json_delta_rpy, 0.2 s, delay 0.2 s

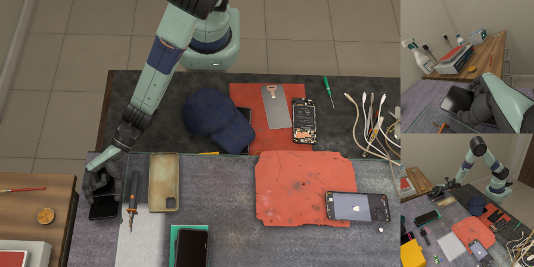R 600 -256 23, 87 12 -48, 14 -99 0, 34, tips 14 13 125, 14 80 125, 6 44 64, -10 41 57, -21 41 51. Camera 869 3 975, -44 -1 -90, -3 100 0

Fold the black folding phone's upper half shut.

{"arm": {"grip": 0.20}}
